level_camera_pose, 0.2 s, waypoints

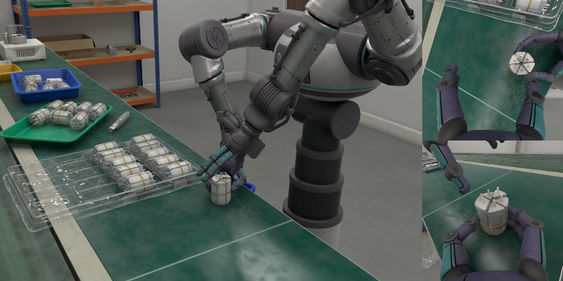R 28 423 777, -23 27 -93, -97 0 24, 31, tips 0 -20 95, 8 23 97, -8 21 97. L 21 364 725, -50 86 8, 60 28 75, 83, tips 0 50 96, 8 -49 97, -8 -49 97. Camera 451, 1 38 92, 100 -1 0
R507606444477527407403500524031t500500500i500500500m500500500 L505591431450586508560528575083t500500500i500500500m500500500

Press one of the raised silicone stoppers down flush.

R507606444477527407403500524016t500535476i500465483m500466483 L503592434450586508560528575083
